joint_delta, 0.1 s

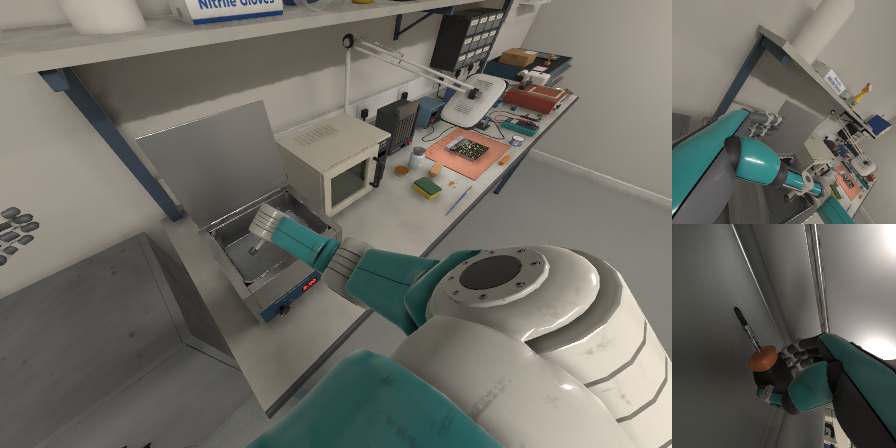R joints 37 11 -23 56 -11 -55 21, 454 -197 142, 2 -35 -94, 100 -7 5, 28, tips 10 10 82, 13 48 83, 3 49 83, -8 47 81, -18 44 72. L joints 35 38 -15 95 -73 50 -136, 397 97 426, -10 -99 3, -99 10 8, 63, tips 10 8 81, 14 -69 82, 3 -70 83, -8 -70 80, -19 -69 68. Torso joints 614. Camera 77 -52 602, 48 -44 -76, -68 -74 0

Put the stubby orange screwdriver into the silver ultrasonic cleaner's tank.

R515483495407476570530485t500526492i500486496m500492498r500496499l500500500 L501499499498500501499500
